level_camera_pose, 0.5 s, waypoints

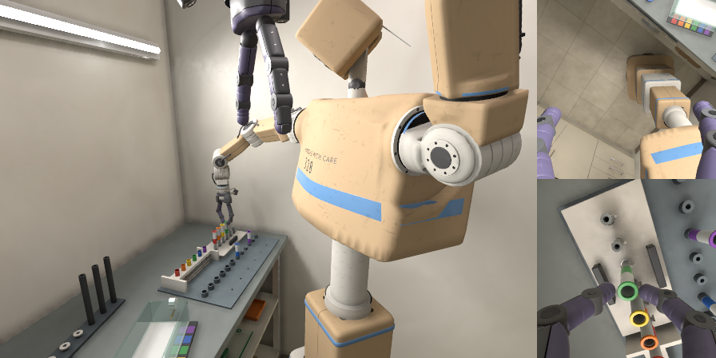R -211 526 1244, 2 100 -1, 74 -2 -68, 22, tips 0 -19 146, 0 20 146. L -11 12 337, 0 100 0, -33 0 94, 126, tips 0 75 146, 0 -74 147. Base. Camera 646, 0 25 97, 100 1 0
R447631561502600499574498432022t500500500i500500500 L497503334500600500467500594126t500500500i500500500 B500500500

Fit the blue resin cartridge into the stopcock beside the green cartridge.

R453615548502600499574497433034t500494500i500505500
